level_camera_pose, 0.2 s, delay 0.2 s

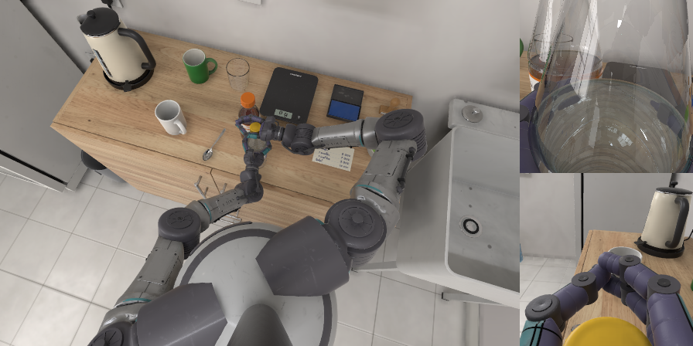R -53 607 373, -96 0 27, 27 -16 95, 0, tips 0 -3 96, 8 1 97, -8 1 97. L -7 694 384, 14 0 99, 99 -1 -14, 34, tips 0 27 95, 8 -19 96, -8 -19 96. Camera 821, 0 93 36, 100 0 0
R487652343404500527527484595000t500500500i500500500m500500500 L498673346514500599599499486034t500500500i500500500m500500500

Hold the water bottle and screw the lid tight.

R487653343t500525480i500475482m500474482 L498674346514500599599500486020t500467488i500532483m500532483
